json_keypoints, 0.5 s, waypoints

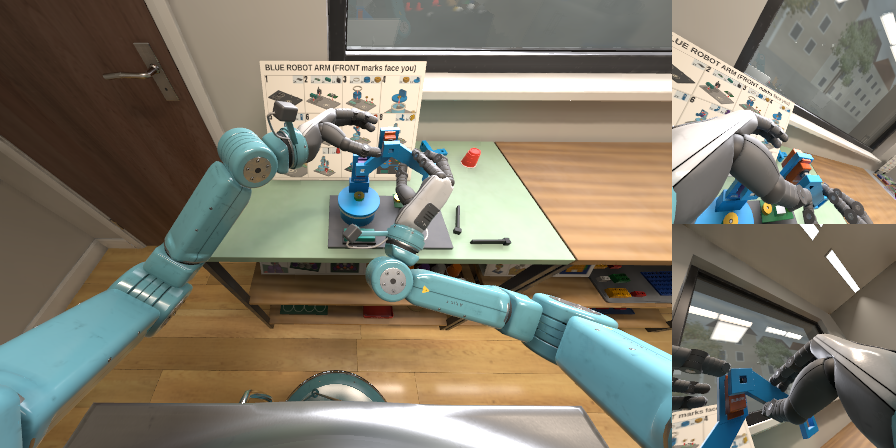R 515 -148 1016, 100 -1 5, -5 -68 74, 20, tips 14 16 125, 24 49 125, 8 52 126. L 550 -63 1038, -1 -98 -22, -100 1 0, 74, tips 15 -2 124, 24 -91 125, 7 -91 125. Base. Camera 174 0 1274, 59 0 -80, 1 -100 0
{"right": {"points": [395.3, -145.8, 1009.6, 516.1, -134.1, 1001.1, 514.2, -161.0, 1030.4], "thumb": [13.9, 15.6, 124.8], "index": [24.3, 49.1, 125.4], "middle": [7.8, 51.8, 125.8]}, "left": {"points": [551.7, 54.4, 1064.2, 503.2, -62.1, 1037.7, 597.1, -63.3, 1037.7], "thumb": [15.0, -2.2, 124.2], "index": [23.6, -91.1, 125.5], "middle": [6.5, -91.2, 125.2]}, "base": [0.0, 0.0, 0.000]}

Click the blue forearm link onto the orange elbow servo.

{"right": {"points": [399.6, -146.0, 1009.9, 520.0, -139.4, 1007.2, 518.8, -156.1, 1025.3], "thumb": [17.7, 39.6, 120.2], "index": [19.7, 36.6, 120.0], "middle": [6.1, 43.8, 122.0]}, "left": {"points": [551.7, 54.3, 1064.0, 503.1, -62.1, 1037.5, 597.2, -63.4, 1037.5], "thumb": [15.1, -2.3, 124.3], "index": [23.5, -91.2, 125.4], "middle": [6.5, -91.4, 125.2]}, "base": [-0.1, 0.0, 0.000]}
